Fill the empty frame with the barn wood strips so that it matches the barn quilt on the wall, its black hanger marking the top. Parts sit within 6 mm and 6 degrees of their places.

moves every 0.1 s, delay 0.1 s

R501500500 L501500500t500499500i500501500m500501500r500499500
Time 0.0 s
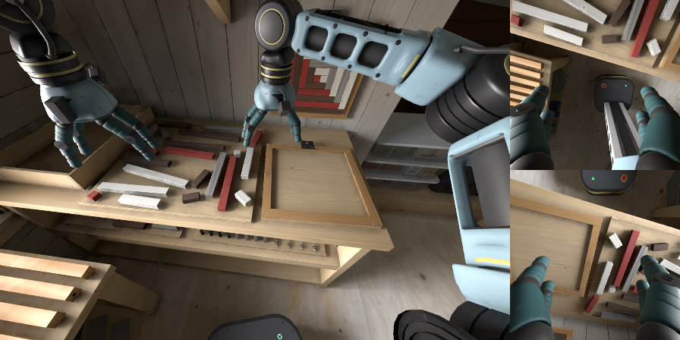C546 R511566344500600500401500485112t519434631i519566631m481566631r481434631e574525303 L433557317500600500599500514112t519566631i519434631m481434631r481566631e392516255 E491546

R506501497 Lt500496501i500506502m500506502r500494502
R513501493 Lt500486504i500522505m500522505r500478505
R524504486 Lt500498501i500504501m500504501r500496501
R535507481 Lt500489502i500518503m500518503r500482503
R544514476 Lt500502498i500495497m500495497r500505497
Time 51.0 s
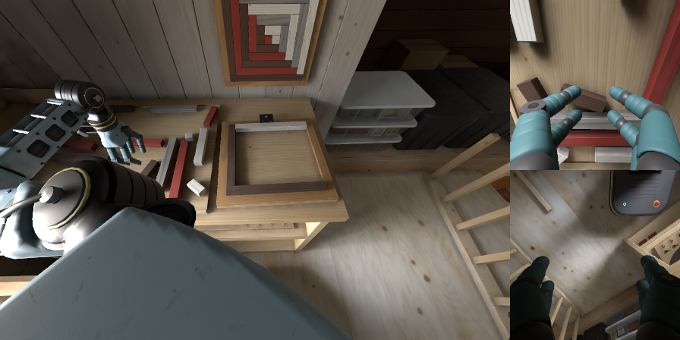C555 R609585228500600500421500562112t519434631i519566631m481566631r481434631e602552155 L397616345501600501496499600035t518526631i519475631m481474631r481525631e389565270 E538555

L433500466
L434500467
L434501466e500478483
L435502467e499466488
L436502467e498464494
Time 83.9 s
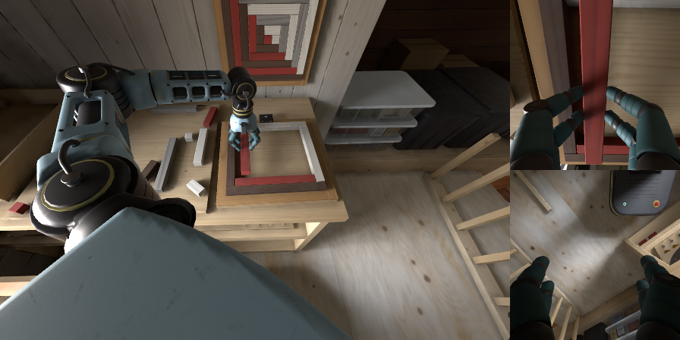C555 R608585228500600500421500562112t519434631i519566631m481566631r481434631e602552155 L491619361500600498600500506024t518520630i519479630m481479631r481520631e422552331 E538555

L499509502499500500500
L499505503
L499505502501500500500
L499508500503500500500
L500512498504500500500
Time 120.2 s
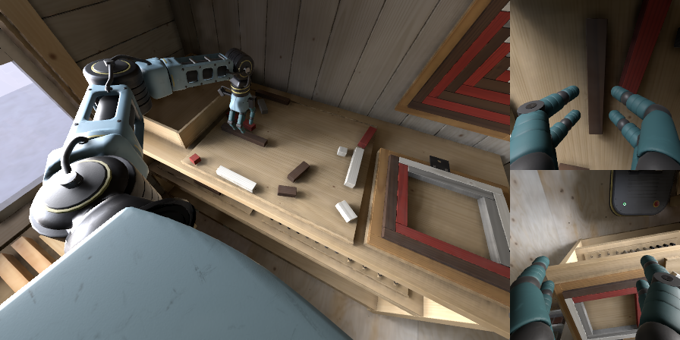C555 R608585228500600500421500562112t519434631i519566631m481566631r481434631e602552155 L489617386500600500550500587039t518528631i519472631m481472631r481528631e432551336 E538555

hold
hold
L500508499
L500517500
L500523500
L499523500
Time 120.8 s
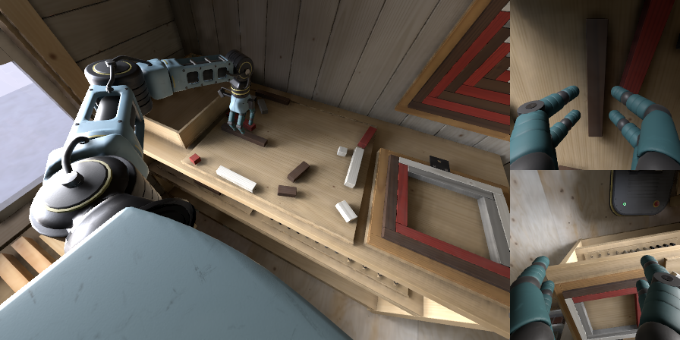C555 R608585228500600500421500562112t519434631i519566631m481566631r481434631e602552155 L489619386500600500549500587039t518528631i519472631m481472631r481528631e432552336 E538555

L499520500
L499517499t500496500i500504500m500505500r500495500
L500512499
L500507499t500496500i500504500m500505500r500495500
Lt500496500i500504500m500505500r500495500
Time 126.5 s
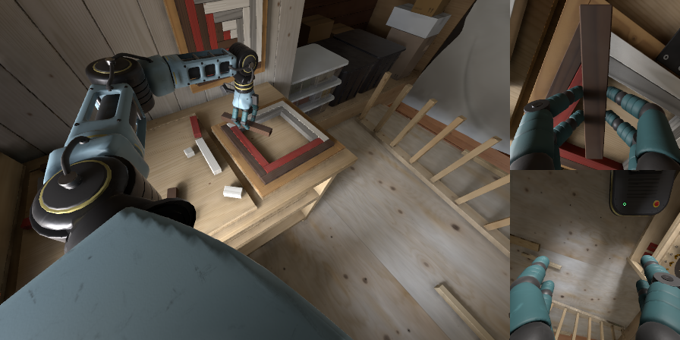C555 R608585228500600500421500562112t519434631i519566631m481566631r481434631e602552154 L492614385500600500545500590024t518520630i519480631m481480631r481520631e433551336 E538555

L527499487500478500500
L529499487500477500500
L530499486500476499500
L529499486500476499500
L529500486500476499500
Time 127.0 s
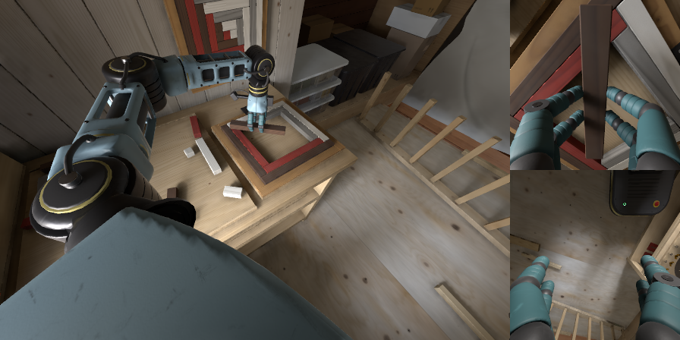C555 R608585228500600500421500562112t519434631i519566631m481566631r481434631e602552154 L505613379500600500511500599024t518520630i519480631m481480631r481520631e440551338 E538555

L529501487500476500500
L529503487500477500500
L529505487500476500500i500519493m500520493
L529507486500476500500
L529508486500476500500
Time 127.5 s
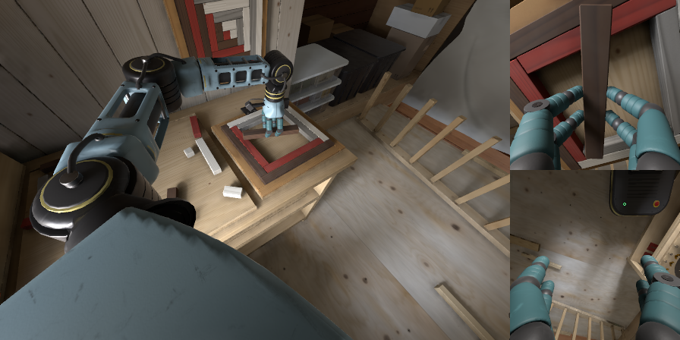C555 R608585228500600500421500562112t519434631i519566631m481566631r481434631e602552154 L518615374500600500477500597024t518520630i519480631m481480631r481520631e449552340 E538555

L529508487500477500500
L526506488500479499500
L522504489500482499500
L517502491500487499500
L512501493500491500500
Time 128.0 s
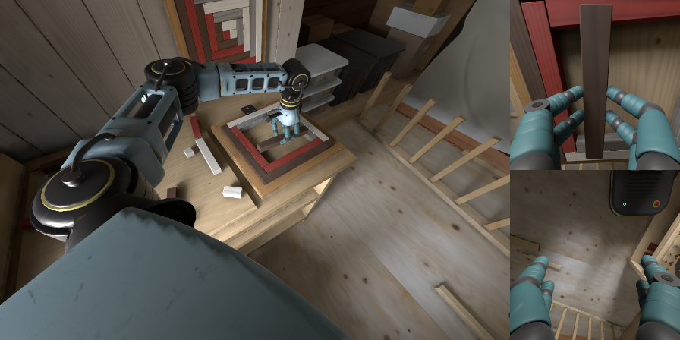C555 R608585228500600500421500562112t519434631i519566631m481566631r481434631e601552154 L528618369500600500450500587024t518520630i519480631m481480631r481520631e458553340 E538555

L507500496500495500500
L503500498
hold
hold
hold
L500502500502500497500e498497501
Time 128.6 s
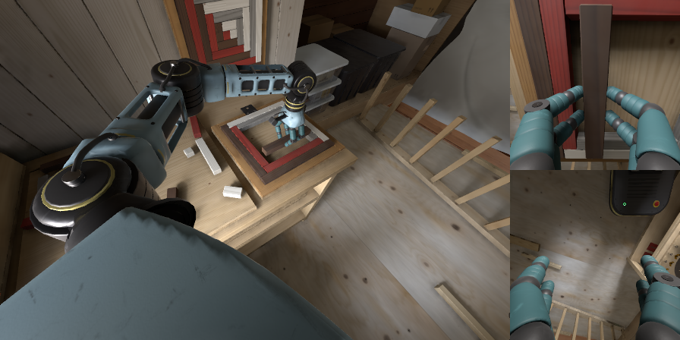C555 R608585228500600500421500562112t519434631i519566631m481566631r481434631e601552154 L530618368500600500446500584024t518520630i519480631m481480631r481520631e459554340 E538555

L500505499503499496500e493500500
L500508499503499496500e493500500
L499510498
L497509498
L496505498
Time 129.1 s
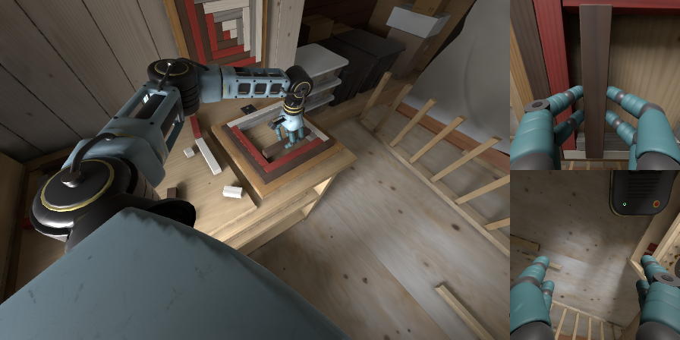C555 R608585228500600500421500562112t519434631i519566631m481566631r481434631e602552155 L531621368504600503445500584024t518520630i519480631m481480631r481520631e458553340 E538555

L497505498499500501500
L498508499499500502500
L500512500498500503500
L501514501498500503500
L501511501
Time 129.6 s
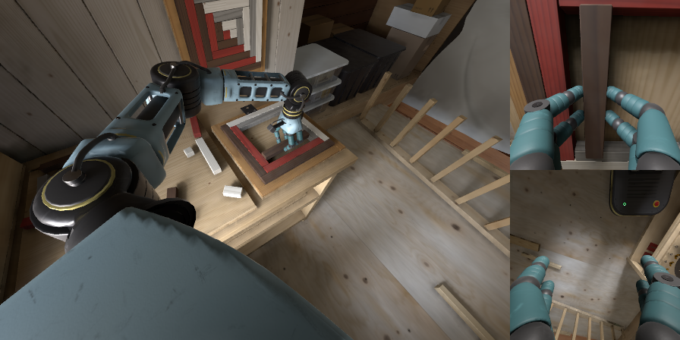C555 R608585228500600500421500562112t519434631i519566631m481566631r481434631e602552155 L530624368501600501445500584024t518520630i519480631m481480631r481520631e458555340 E538555

hold
hold
hold
Lt500492498i500515495m500515495r500485495
L498499501499500499500t500497500i500505499m500505499r500495499
L498498502493500495500t500501500i500499500m500499500r500501500
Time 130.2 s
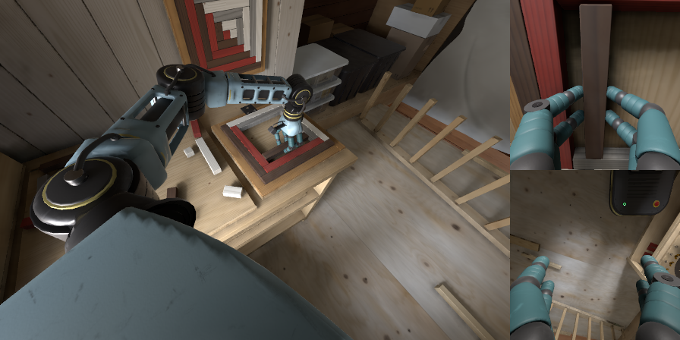C555 R608585228500600500421500562112t519434631i519566631m481566631r481434631e601552155 L530627368500600500445500584025t518520630i519480631m481480631r481520631e460556340 E538555

L497496503487500491500t500503500i500497500m500497500r500503500
L497495502482500488500i500497500m500497500
L498495500481500487500
L502496495484500489500m500498500r500502500
L506497490489500492500t500501500i500499500r500502500
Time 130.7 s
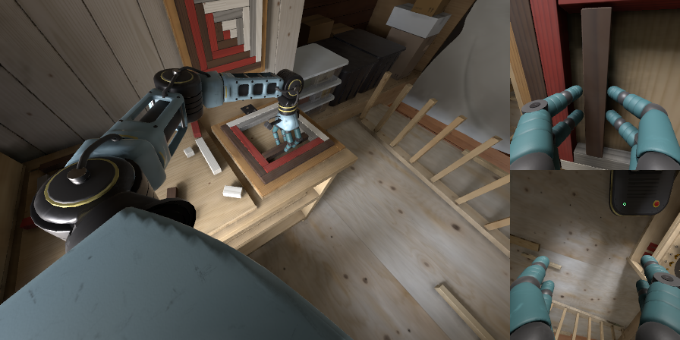C555 R608585228500600500421500562112t519434631i519566631m481566631r481434631e602552155 L530626368511598483446520582031t518524631i519476631m481476631r481523631e459558340 E538555

L508498487494500496500i500499500
L508499486
L506499488
L504499492
hold
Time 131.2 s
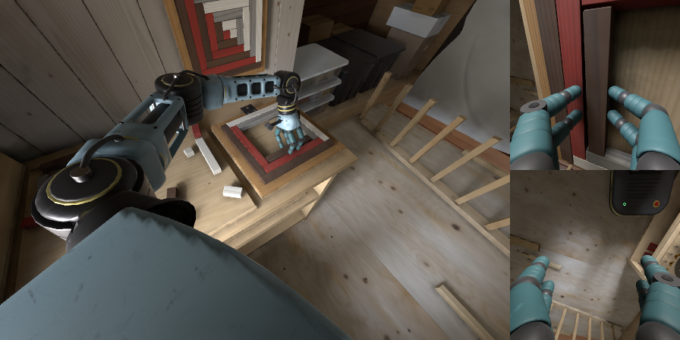C555 R608585228500600500421500562112t519434631i519566631m481566631r481434631e601552155 L533625363518595473448532579033t518525631i519475631m481475631r481525631e458560339 E538555

hold
L500500498
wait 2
Lt500498500
L499499500
L498498501r500499499
L497493502
L496484501
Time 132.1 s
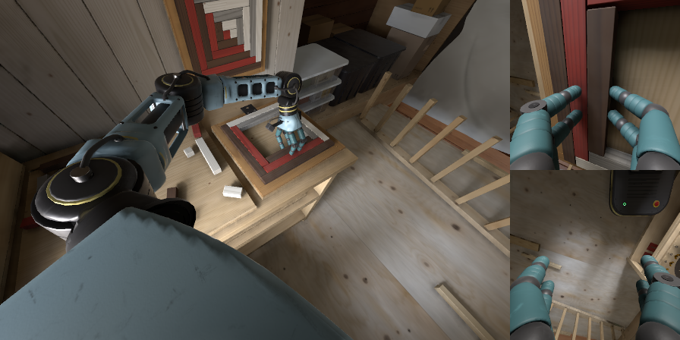C555 R608585228500600500421500562112t519434631i519566631m481566631r481434631e602552154 L533625363517595473448532579034t518525631i519475631m481475631r481526631e459560339 E538555

L489478499503500502500t500498500
L475476497506500504500t500501500r500500501
L458480496509501506500t500504500i500497500m500497500r500503501
L442487494512501508500
L432494493513501509500
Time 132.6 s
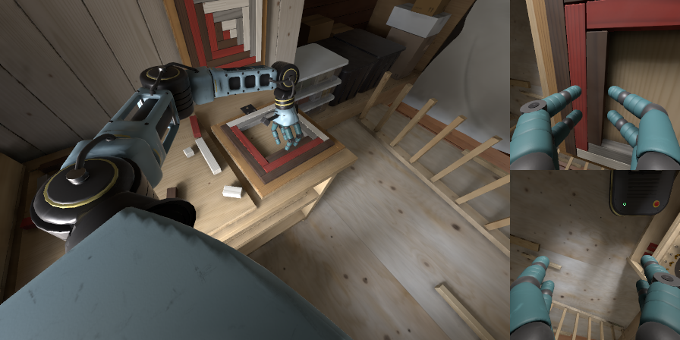C555 R608585228500600500421500562112t519434631i519566631m481566631r481434631e601552155 L524617363513597480447524581036t518526631i519474631m481474631r481526631e446554339 E538555

L428497492514500509500
L427499492512500509500i500499500
L427500493510500508500
L427500493507501506500
L427500493
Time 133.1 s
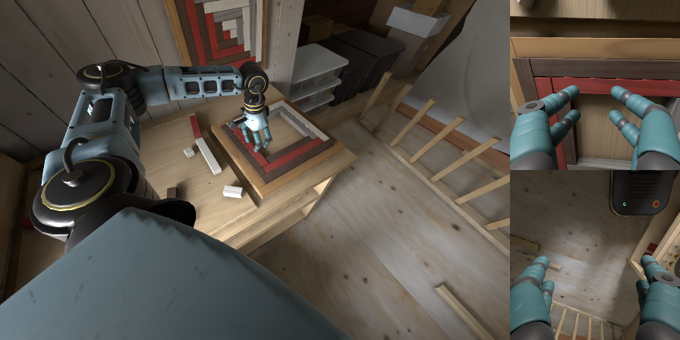C555 R608585228500600500421500562112t519434631i519566631m481566631r481434631e602552155 L495616361502600498446503584039t518528631i519472631m481472631r481528631e421552331 E538555

L427500493
L427500493
L426500493
L426500493
L426499493
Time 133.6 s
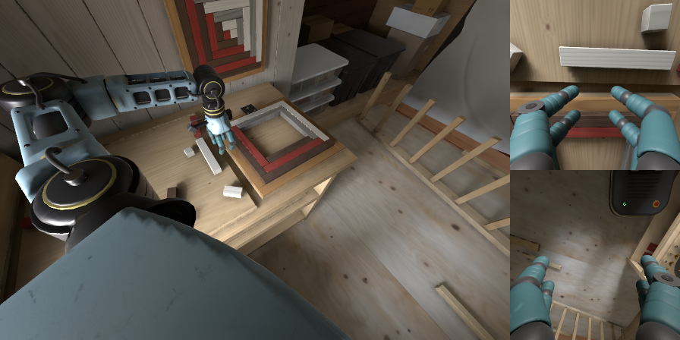C555 R608585228500600500421500562112t519434631i519566631m481566631r481434631e602552155 L466616358501600501446500584039t518528631i519472631m481472631r481528631e401550313 E538555

L427499494e470496451
L427500494e475498452
L427500494500501501500
L427500494
L427500495501501502500
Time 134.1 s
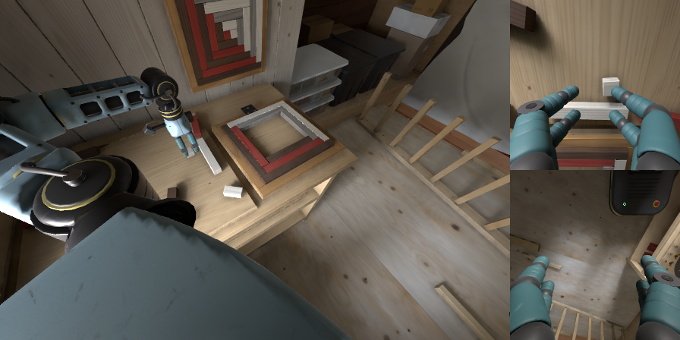C555 R609585228500600500421500562112t519434631i519566631m481566631r481434631e602552155 L439616357501600500447500585039t518528631i519472631m481472631r481528631e392549297 E538555

L427500497502500502500e491498464
L427500499503500503500e494498470
L427500499503500503500e495500472
L427499500504500503500e497500477
L428499501504500503500e498501483
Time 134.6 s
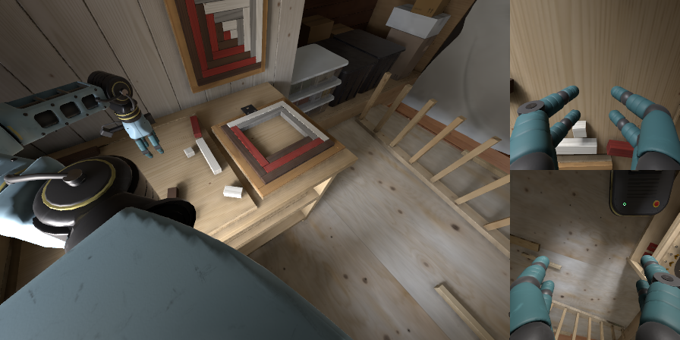C555 R609585228500600500421500562112t519434631i519566631m481566631r481434631e602552155 L409616356499600503448497585039t518528631i519472631m481472631r481528631e388548282 E538555

L428499502505500504500e499501489
L428499502505500504500e499502493
L428499502505500504500e499504497
L428500502505500504500e500505502
L428502501504501504500e501506508
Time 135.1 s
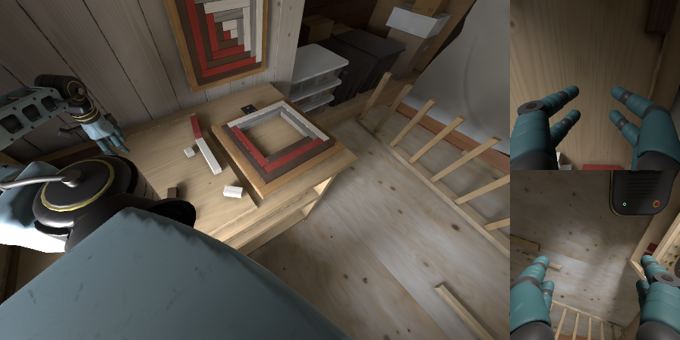C555 R609585228500600500421500562112t519434631i519566631m481566631r481434631e602552155 L376616357495599509448490585039t518528631i519472631m481472631r481528631e388549277 E538555

L428504501504500503500e502508513
L428506500503500503500e503509522
L433508499503500503500e504510527
L441508499e507510529
L453506499
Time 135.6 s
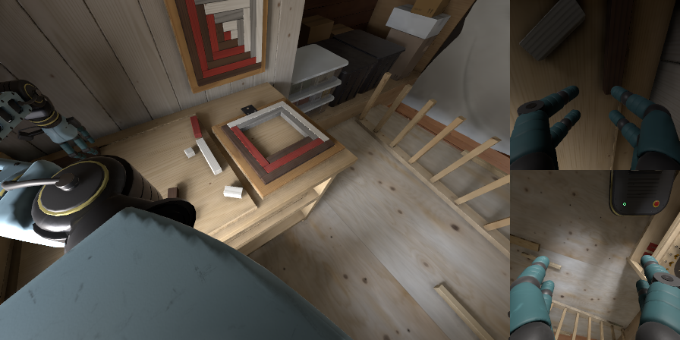C555 R609585228500600500421500562112t519434631i519566631m481566631r481434631e602552155 L347619357493599514449485585039t518528631i519472631m481472631r481528631e389553286 E538555

L465503499
L477500500501500502500
L488499500
hold
hold
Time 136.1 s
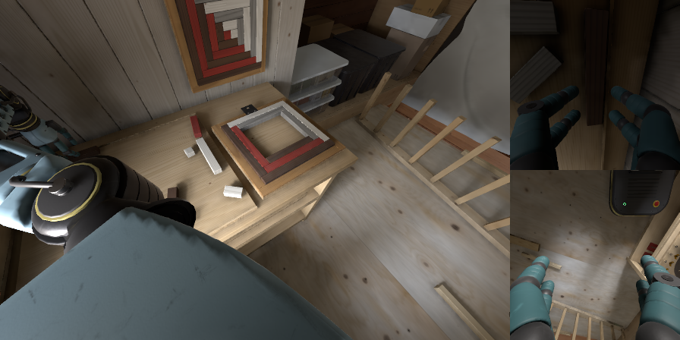C555 R609585228500600500421500562112t519434631i519566631m481566631r481434631e602552155 L334620356492599515449483584039t518528631i519472631m481472631r481528631e392555294 E538555

hold
L500499500
hold
L500502500
L499508501
L499513501
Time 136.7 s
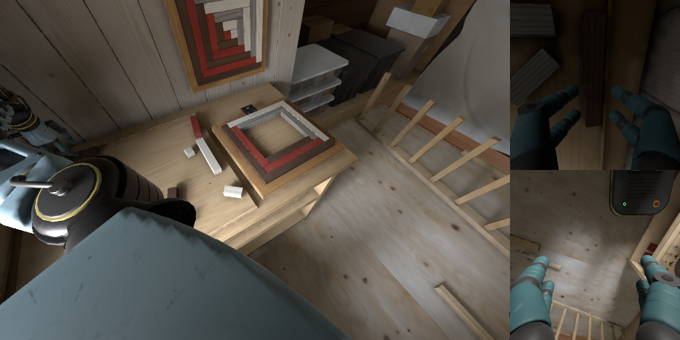C555 R609585228500600500421500562112t519434631i519566631m481566631r481434631e602552155 L334620357491598515449483584039t518528631i519472631m481472631r481528631e392555295 E538555

L499515501500501500500
L499516501
L499516500
L500513500
hold
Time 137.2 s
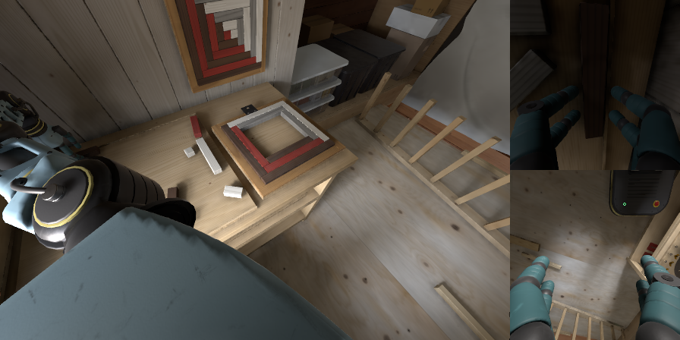C555 R609585228500600500421500562112t519434631i519566631m481566631r481434631e602552155 L334627357492599515450483585039t518528631i519472631m481472631r481528631e394559299 E538555

hold
L500500499
Lt500489500i500511500m500511500r500489500
Lt500497500i500505499m500506499r500494499
Lt500497500i500503500m500504500r500496500
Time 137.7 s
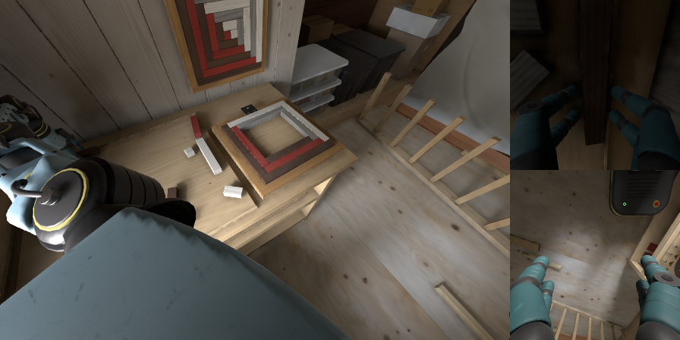C555 R609585228500600500421500562112t519434631i519566631m481566631r481434631e602552155 L333629357491598515450483585030t518522631i519476631m481477631r481523631e394559300 E538555

Lt500498499i500502499m500503499r500497499
Lt500492498i500510498m500511497r500489497
Lt500488497i500517495m500518494r500482494
Lt500487496i500520493m500521492r500480492
hold
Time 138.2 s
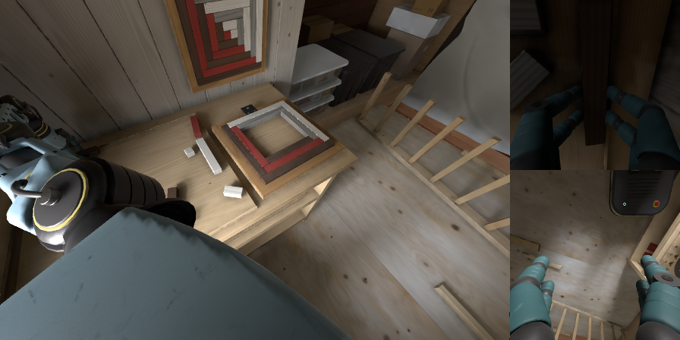C555 R609585228500600500421500562112t519434631i519566631m481566631r481434631e602552155 L333629357491598515450483585025t518520630i519479631m481479631r481520631e395559300 E538555

L503500498t500489496r500481493
L509499497
L517499495
L526498494
L529498493
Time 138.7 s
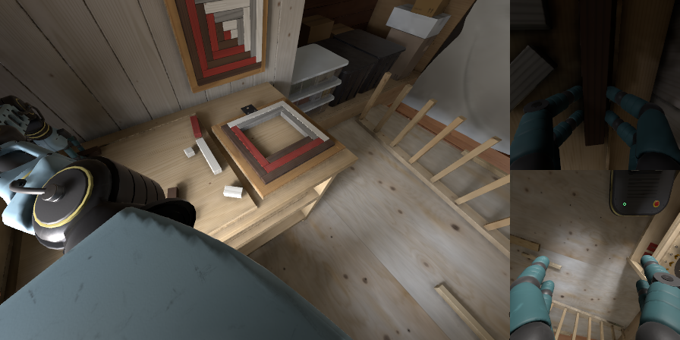C555 R609585228500600500421500562112t519434631i519566631m481566631r481434631e602552155 L336629357491599515450483585024t518520630i519479631m481479631r481520631e392558295 E538555

L528498493
L522498495t500494498i500510497m500510497r500490497
Lt500501500i500501500m500501500r500501500
Lt500502500i500498500m500498500r500502500
Lt500504500i500496500m500496500r500504500
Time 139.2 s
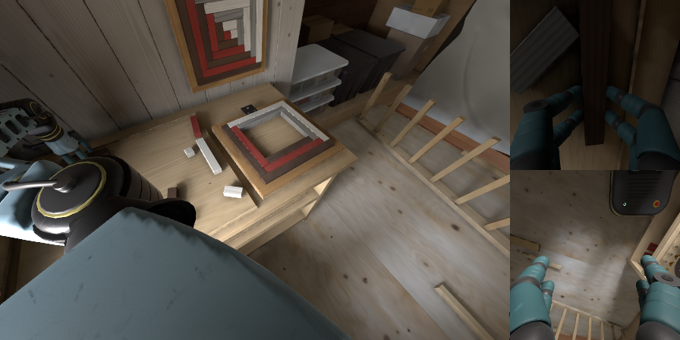C555 R609585228500600500421500562112t519434631i519566631m481566631r481434631e602552155 L345628355491598515450482585026t518520630i519478631m481478631r481520631e389554283 E538555

Lt500505500i500494500m500494500r500506500
Lt500505501
Li500497500
hold
L500496499t500501500
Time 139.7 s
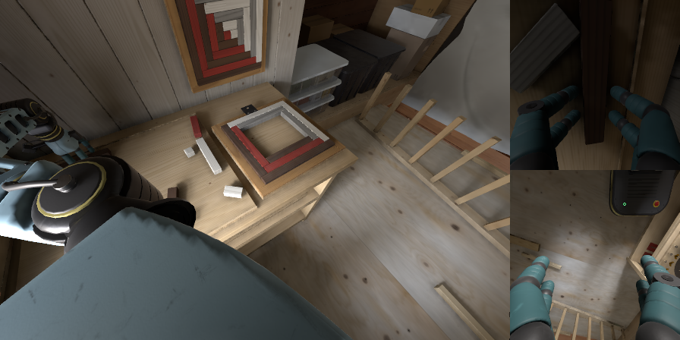C555 R609585228500600500421500562112t519434631i519566631m481566631r481434631e602552155 L346628355491598515450483585039t518527631i519472631m481472631r481527631e389554283 E538555

L500489499
L500481499498500499500
L499475500495500497500
L496474499492500495500
L493477497490499494500
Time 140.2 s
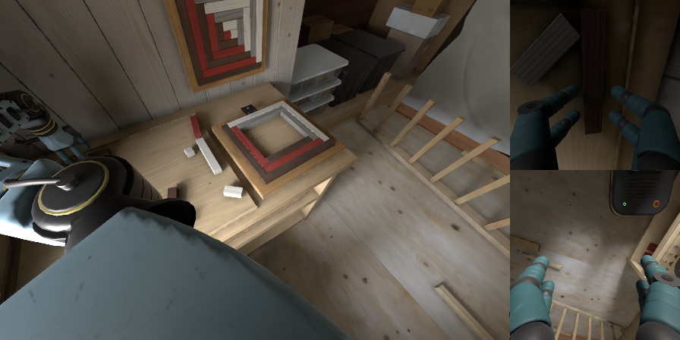C555 R609585228500600500421500562112t519434631i519566631m481566631r481434631e602552155 L345622354493599512450486585040t518528631i519472631m481472631r481528631e389552284 E538555

L491483495490499495500
L490490495492499496500
L492496495495500497500
hold
L498499498
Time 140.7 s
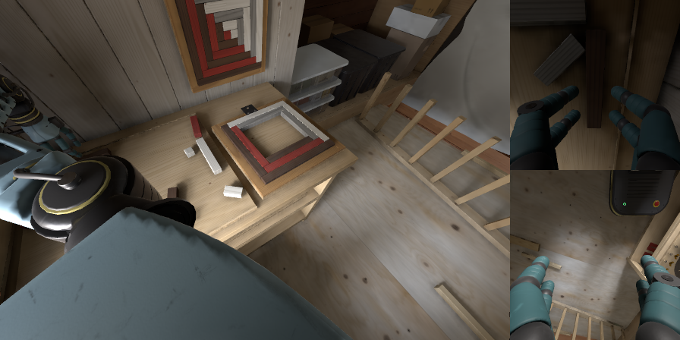C555 R609585228500600500421500562112t519434631i519566631m481566631r481434631e602552155 L342617352500600501449500586040t518528631i519472631m481472631r481528631e392552296 E538555

hold
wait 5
L501499500
hold
hold
L501508499
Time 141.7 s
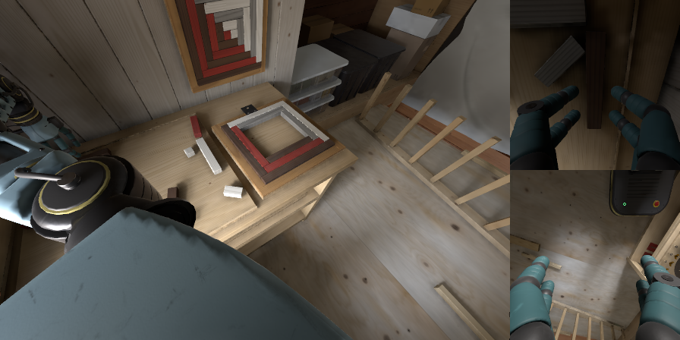C555 R609585228500600500421500562112t519434631i519566631m481566631r481434631e602552155 L342617353500600500449500586040t518528631i519472631m481472631r481528631e392551296 E538555

L501517499
L501523498
L500523499
L500520499
L500517499t500495500i500505500m500505500r500495500
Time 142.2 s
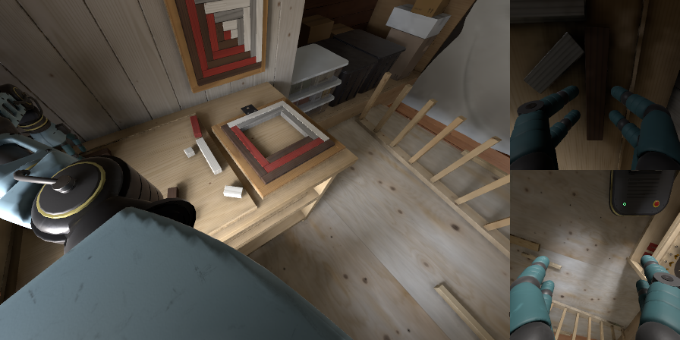C555 R609585228500600500421500562112t519434631i519566631m481566631r481434631e602552155 L342625352500600500449500586040t518528631i519472631m481472631r481528631e393554297 E538555

L500512500
Lt500495500i500505500m500505500
Lt500495500i500505500m500505500r500495500
Lt500495500i500505500m500505500
Lt500499500i500505500m500505500r500496500
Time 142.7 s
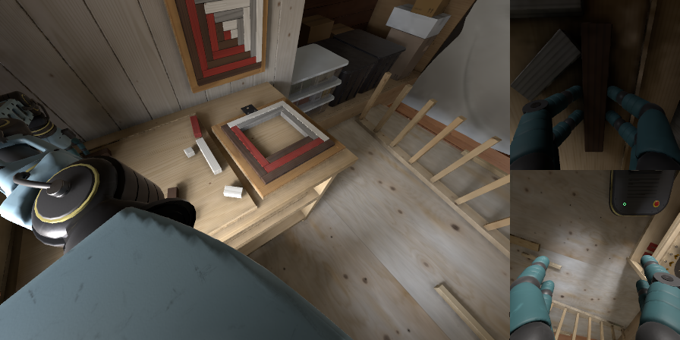C555 R609585228500600500421500562112t519434631i519566631m481566631r481434631e602552155 L342629352500600500449500586027t518521632i519478631m481478632r481521631e394556299 E538555

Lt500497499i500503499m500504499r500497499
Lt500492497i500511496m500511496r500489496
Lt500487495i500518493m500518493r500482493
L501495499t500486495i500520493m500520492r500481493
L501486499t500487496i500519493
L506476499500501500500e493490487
